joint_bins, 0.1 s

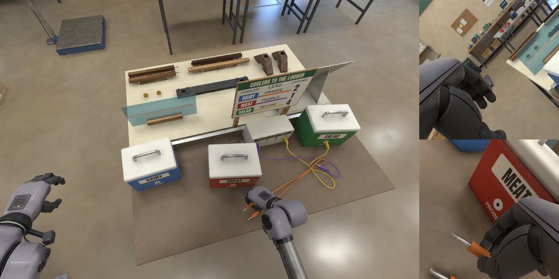R joints -23 1 117 16 -63 -21, 332 -230 838, -5 4 -100, 94 34 -3, 7, tips 15 36 124, 22 60 126, 5 57 125, -12 42 56, -28 40 51. L joints -12 46 126 20 -50 20, 490 394 1075, 38 8 -92, -92 17 -36, 40, tips 15 -19 124, 23 -75 126, 5 -74 125, -13 -75 122, -34 -75 110. Torso joints 563. Base. Head -15 60. Camera 224 -17 1659, 48 -13 -87, -26 -97 0

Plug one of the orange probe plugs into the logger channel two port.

124 128 132 120 129 141 0 128 128 128 128 128 128 128 128 128 128 128 128 128 128 128 128 128 128 128 128 128 107 128 128 128 128 128 128 128 128 128 128 128 128 128 128 128 128 128 128 128 128 128
